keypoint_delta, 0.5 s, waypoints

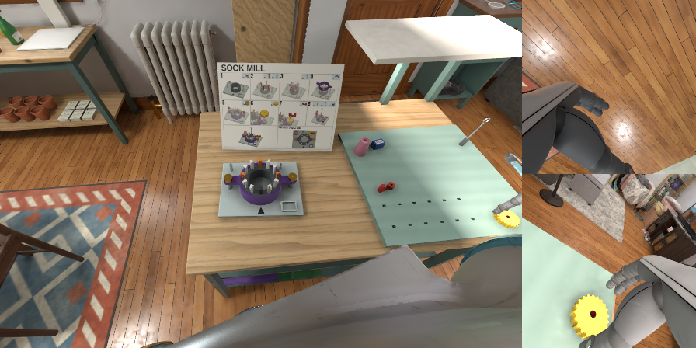R 741 590 290, 0 100 0, 99 0 -17, 81, tips 15 -1 125, 21 95 126, 4 95 125. L -248 788 -492, 15 25 -96, 18 -96 -22, 96, tips 15 12 123, 21 -106 124, 4 -106 125. Base. Head -21 54. Camera 1428, 0 81 59, 100 0 0

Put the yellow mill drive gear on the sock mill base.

R502528503505500499496500501t500501500i500499500m500500500 L500500500 B500500500
